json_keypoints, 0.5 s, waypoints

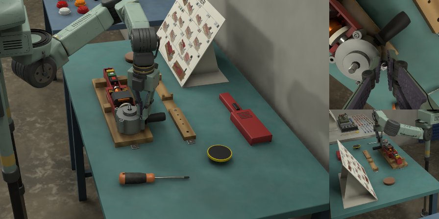R 530 -232 103, 0 0 -100, 75 -66 0, 10. Base. Camera 178 -1494 974, 26 79 -55, 95 -30 3
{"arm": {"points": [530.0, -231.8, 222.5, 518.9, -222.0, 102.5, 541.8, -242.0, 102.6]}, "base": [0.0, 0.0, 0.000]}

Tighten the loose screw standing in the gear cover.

{"arm": {"points": [532.5, -237.2, 222.2, 534.8, -227.4, 102.2, 530.2, -246.8, 102.2]}}
